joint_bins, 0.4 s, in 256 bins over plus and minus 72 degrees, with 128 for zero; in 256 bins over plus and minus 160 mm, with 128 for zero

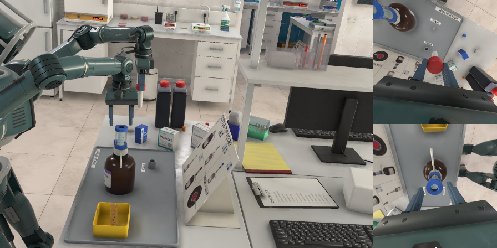R joints 131 7 -120 77 -45 81 132, 474 -11 283, 1 0 -100, -97 -23 -1, 57. L joints 128 27 -112 66 -58 101 -135, 525 199 353, 0 1 -100, -17 99 1, 37. Torso joints 446. Base. Camera 629 -1419 891, 5 92 -39, 100 -2 9

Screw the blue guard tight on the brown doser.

136 148 125 146 125 129 124 132 130 112 132 128 136 126 144 76 129 128 128 128
